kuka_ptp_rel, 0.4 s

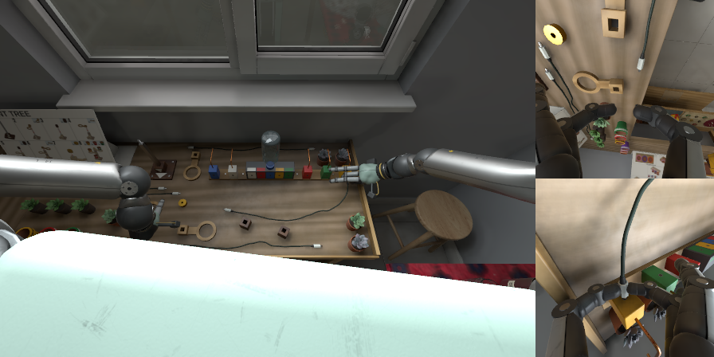R joints 71 47 -119 72 -19 25 30, 562 -262 802, 14 56 -82, -10 83 55, 6, tips 0 -14 128, 23 76 145, 0 10 131, -23 84 143. L joints 73 70 -121 131 -79 -47 165, 249 420 875, 2 37 -93, -99 -11 -7, 21, tips 0 20 129, 23 -103 129, 0 -18 130, -23 -103 129. Torso joints 846. Base. Camera 120 8 1555, 48 6 -88, 12 -99 0

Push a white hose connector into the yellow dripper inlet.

R: PTP_REL {A1 0.06, A2 -0.34, A3 0.08, A4 -0.66, A5 -0.19, A6 0.41, A7 0.03}
R: GRIP(0.0)
R: SET_thumb({thumb_x 0.0, thumb_y 6.6, thumb_z -6.1})
R: SET_index({index_x 0.0, index_y 1.6, index_z 0.2})
R: SET_middle({middle_x 0.0, middle_y -10.0, middle_z -9.2})
L: PTP_REL {A1 0.01, A2 -0.03, A3 0.02, A4 -0.05, A5 0.00, A6 0.06, A7 -0.03}
L: GRIP(20.4)
